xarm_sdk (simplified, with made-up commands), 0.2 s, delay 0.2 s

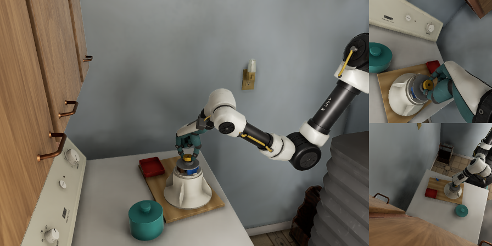R 479 -339 163, -1 -1 -100, 73 -69 0, 12, tips 15 28 124, 15 66 126, 7 45 63, -10 43 56, -22 42 50. Base. Camera 693 428 634, -23 -88 -40, -97 26 0
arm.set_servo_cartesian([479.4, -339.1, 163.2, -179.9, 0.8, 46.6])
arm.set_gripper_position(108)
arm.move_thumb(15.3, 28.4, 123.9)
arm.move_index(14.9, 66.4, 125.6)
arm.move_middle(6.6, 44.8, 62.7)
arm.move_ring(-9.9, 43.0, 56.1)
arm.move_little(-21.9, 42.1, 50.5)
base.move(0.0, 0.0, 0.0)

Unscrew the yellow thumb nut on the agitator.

arm.set_servo_cartesian([478.3, -339.8, 163.5, -179.9, 0.4, 92.7])
arm.set_gripper_position(0)
arm.move_thumb(15.4, 40.3, 120.9)
arm.move_index(17.6, 50.4, 121.6)
arm.move_middle(6.5, 44.9, 62.7)
arm.move_ring(-10.1, 42.5, 56.0)
arm.move_little(-21.5, 42.1, 50.4)
